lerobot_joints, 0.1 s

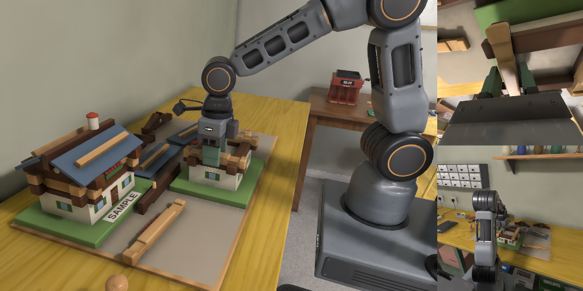R joints -16 12 112 0 56 16, 445 112 954, 0 0 -100, 1 -100 0, 36. Torso joints 438. Base. Camera 254 710 1289, 26 -86 -44, -95 -32 6
{"j1.pos": -16.2, "j2.pos": 12.2, "j3.pos": 111.8, "j4.pos": -0.1, "j5.pos": 56.0, "j6.pos": 15.9, "grip.pos": 38, "t1.pos": 438.5, "forward.pos": 0.0, "left.pos": 0.0, "turn_left.pos": 0.0}

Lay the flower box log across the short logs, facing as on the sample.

{"j1.pos": -16.2, "j2.pos": 12.2, "j3.pos": 111.8, "j4.pos": -0.1, "j5.pos": 55.9, "j6.pos": 16.0, "grip.pos": 41, "t1.pos": 438.5, "forward.pos": 0.0, "left.pos": 0.0, "turn_left.pos": 0.0}
